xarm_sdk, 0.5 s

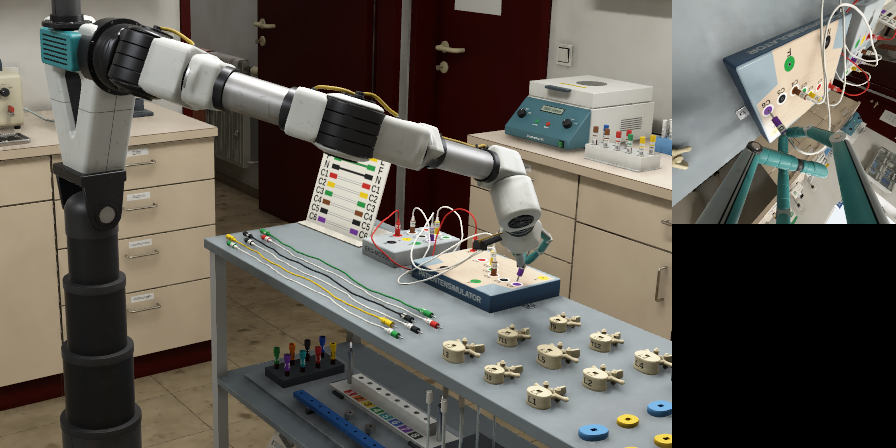R 717 -485 93, 65 45 -62, 51 35 79, 32, tips 0 53 154, 7 6 199, -5 1 197. Base. Camera -838 -1829 763, 60 75 -28, 79 -62 2
arm.set_servo_cartesian([717.4, -485.1, 93.3, 128.0, -0.2, 125.0])
arm.set_gripper_position(157)
arm.move_thumb(0.0, 53.1, 154.1)
arm.move_index(7.5, 5.8, 198.9)
arm.move_middle(-4.9, 1.4, 197.2)
base.move(0.0, 0.0, 0.0)

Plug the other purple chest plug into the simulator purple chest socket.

arm.set_servo_cartesian([715.4, -483.4, 83.3, 128.0, -0.2, 124.9])
arm.set_gripper_position(86)
arm.move_index(-1.7, 4.1, 195.7)
arm.move_middle(4.4, 0.7, 194.1)
